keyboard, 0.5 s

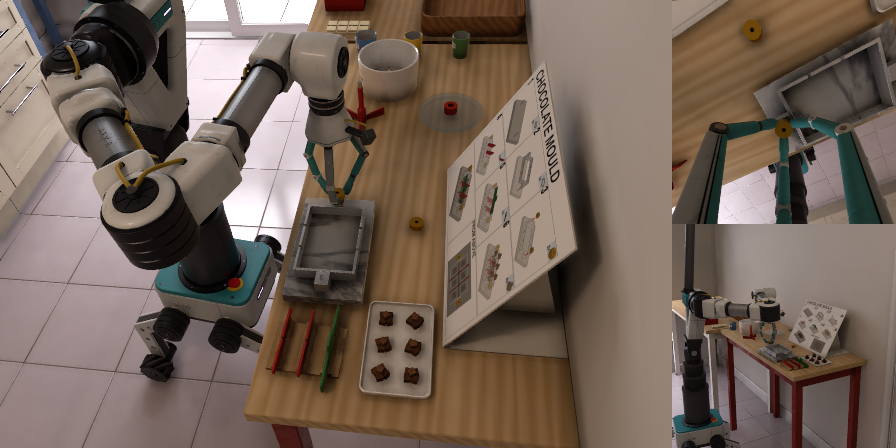R -64 787 803, 0 100 0, -91 0 -41, 23, tips 0 -18 199, 15 8 199, -15 9 199. Base. Camera 847, -6 74 67, 100 8 0

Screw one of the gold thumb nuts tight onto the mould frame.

> e56 x16 thumb 0 6 -3 index -8 -5 -3 middle 9 -5 -4
